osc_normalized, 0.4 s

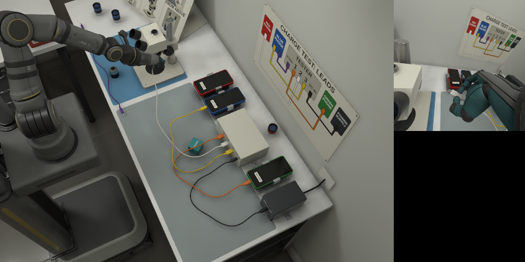R 487 166 201, 25 36 -90, 83 -56 1, 2, tips 15 29 90, 15 50 92, 6 38 52. Base. Camera 229 -732 1300, 22 45 -87, 90 -43 0

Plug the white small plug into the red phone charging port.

[-0.006, -0.011, 0.005, 0.000, 0.000, 0.000, 1.00, 0.000, 0.000, 0.000, 0.000, 0.000, 0.000, 0.000, 0.000, 0.000, 0.081, 0.092, 0.000]
